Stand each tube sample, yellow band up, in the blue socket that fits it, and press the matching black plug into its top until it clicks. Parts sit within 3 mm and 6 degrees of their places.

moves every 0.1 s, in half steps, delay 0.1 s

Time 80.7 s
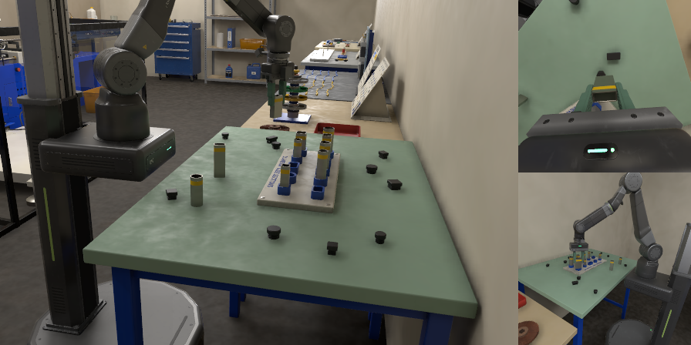C519 R515572616500600500566500575040e451449597

R513492394500480500500
R513496394498480499500
R513498394498480499500
R511498393500480500500
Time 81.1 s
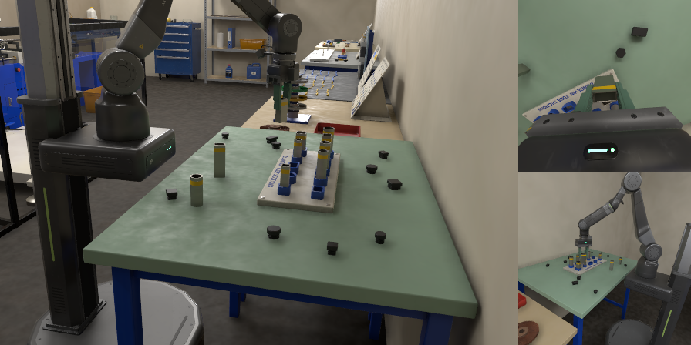C519 R518570594500600500554500584040e452447587

R511498393500480500500
R513498394498480499500
R513500394498480499500
R512506395498480499500
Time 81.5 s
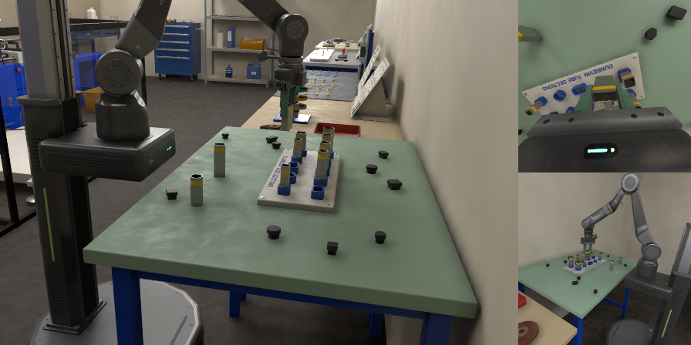C519 R522570568500600500539500592040e456448575

R511518399498480499500
R509540420500482500500
R506560445500484500500
R502560471498486499500
